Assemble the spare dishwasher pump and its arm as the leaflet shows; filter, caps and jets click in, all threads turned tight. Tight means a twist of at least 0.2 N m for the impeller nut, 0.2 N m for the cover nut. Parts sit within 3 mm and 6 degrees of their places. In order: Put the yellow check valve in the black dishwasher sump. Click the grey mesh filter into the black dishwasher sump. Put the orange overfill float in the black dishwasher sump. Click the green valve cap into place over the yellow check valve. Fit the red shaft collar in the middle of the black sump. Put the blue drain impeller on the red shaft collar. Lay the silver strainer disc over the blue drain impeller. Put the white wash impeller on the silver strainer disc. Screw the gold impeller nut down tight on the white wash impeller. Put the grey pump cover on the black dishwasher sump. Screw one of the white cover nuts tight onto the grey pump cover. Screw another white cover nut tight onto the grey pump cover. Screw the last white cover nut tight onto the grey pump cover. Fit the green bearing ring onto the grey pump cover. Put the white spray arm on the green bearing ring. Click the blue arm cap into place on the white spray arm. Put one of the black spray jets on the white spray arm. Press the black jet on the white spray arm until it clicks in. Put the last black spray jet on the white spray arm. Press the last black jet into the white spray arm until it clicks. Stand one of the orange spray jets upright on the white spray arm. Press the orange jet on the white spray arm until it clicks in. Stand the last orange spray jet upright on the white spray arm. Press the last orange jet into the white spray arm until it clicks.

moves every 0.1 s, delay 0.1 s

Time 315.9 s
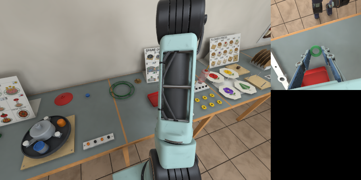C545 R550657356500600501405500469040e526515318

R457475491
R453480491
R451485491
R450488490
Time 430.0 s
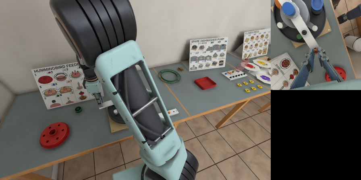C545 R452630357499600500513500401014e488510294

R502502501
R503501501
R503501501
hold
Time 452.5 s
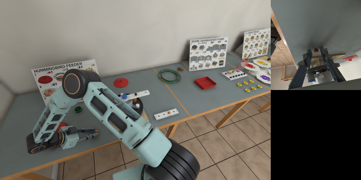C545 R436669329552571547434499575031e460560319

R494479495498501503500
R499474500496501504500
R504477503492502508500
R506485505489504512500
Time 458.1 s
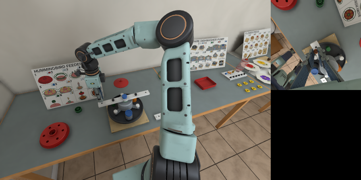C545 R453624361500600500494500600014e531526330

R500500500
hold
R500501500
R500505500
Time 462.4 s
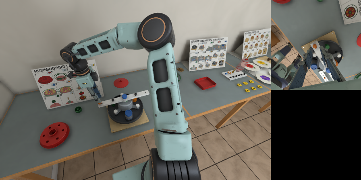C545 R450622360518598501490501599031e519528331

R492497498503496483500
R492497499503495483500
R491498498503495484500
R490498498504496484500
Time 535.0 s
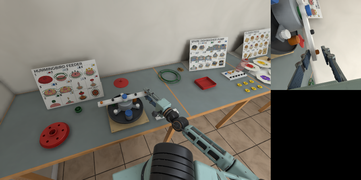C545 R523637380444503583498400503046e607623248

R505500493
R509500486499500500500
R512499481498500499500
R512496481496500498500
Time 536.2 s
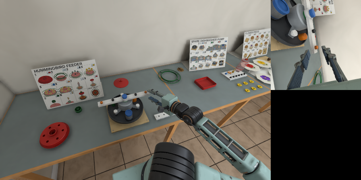C545 R530631371448539576478408532046e611608242

R499490502485500490500e510444537
R498489502485500490500
R498489503485500489500
R497489503485500489500
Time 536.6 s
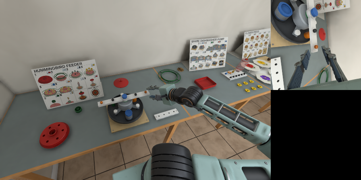C545 R529626372457563564465423553046e616582259

R497488504485500489500e488453541
R497486505485500489500e484459542
R496485506485500489500
R496483506485500489500
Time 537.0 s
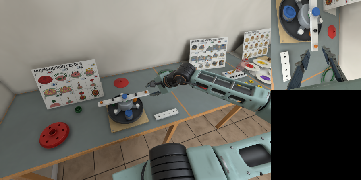C545 R528621373469582547454443568046e611561277

R496480506485500489500
R495478507485500489500
R493477509485500490500
R492476512485500489500
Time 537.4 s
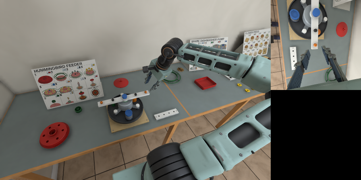C545 R526612376483595526447469579046e600546295

R492475513485500489500
R492478512487500491500
R493484509491500493500
R497492505496500496500
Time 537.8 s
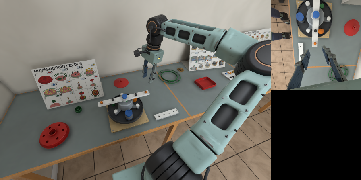C545 R523601381497600504444495583046e583537313

R499497501499500498500
hold
hold
hold
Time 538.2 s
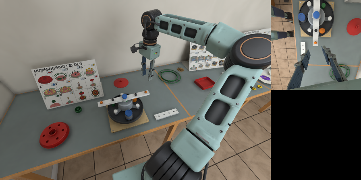C545 R522599382501600500444500583046e578536316

hold
hold
hold
hold
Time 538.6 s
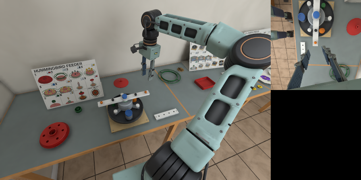C545 R522599382501600500444500583046e578536316

hold
hold
hold
hold
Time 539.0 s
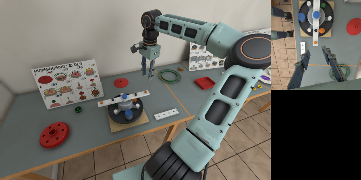C545 R522599382501600500444500583046e578536316

done
